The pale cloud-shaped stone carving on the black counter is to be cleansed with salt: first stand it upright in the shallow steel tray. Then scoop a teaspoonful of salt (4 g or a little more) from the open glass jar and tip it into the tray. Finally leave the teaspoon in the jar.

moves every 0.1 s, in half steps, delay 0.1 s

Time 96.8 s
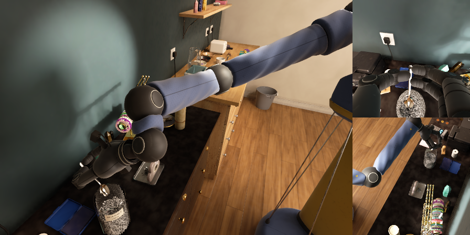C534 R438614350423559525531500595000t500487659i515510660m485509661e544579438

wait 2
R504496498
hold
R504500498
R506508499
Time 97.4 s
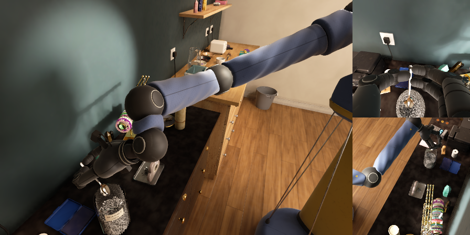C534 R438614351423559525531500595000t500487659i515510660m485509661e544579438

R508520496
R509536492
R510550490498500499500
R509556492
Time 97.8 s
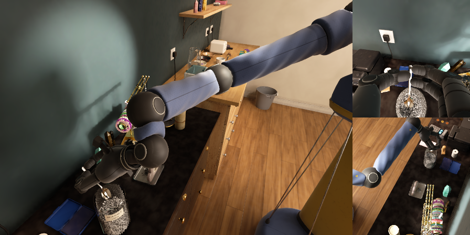C534 R439620350423559525531500595000t500487659i515510660m485509661e544579439

R510556490
R510550490
R509544494500500497500
R507534498
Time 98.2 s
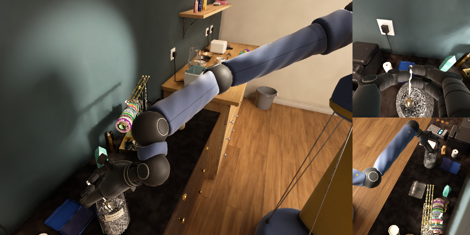C534 R440631348423559525531500595000t500487659i515510660m485509661e544579439

R505524496
R504516498
R504512498
R506510499
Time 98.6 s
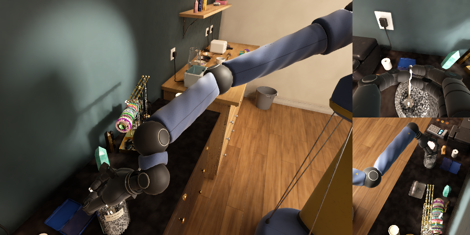C534 R440639348424560525531500595000t500487659i515510660m485509661e544579438

hold
R503498500
hold
hold
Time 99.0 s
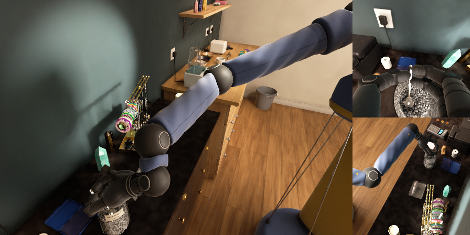C534 R440641348424560525531500595000t500487659i515510660m485509661e544579438

hold
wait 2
R504498498
hold
R502496497
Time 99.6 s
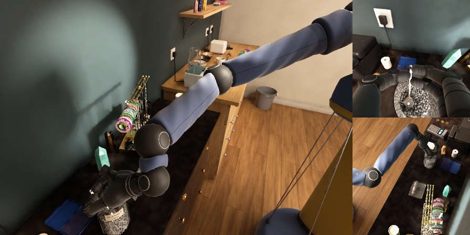C534 R440641348424560525531500595000t500487659i515510660m485509661e544579438

hold
R504496498
Rm500498498
Rt500502499i500499500m500499499
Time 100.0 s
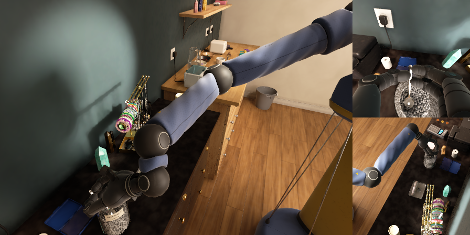C534 R440641347424560525531500595000t500487659i515510660m485509661e544579438

Rt500499500i500501500m500501500
Rt500498500i500502500m500502500
Rt500497500i500504500m500503500
Rt500496500i500505500m500504500
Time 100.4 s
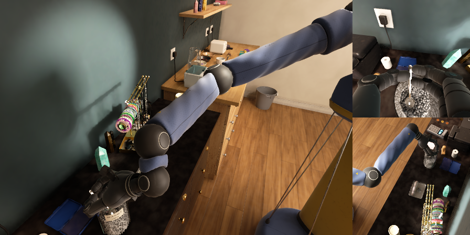C534 R440641347424560525531500595002t500486659i515511660m485510660e544579438

Rt500495500i500506500m500507500
hold
Rt500498499
hold
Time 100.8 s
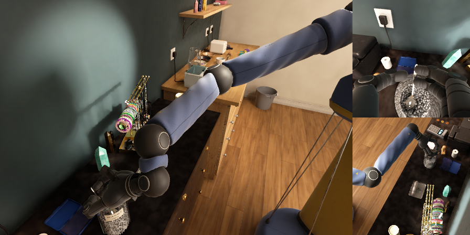C534 R440641347424560525531500595013t500481659i515517660m485516660e544579438

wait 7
R506494499
R506490499
R507484498e500502500
R510478497
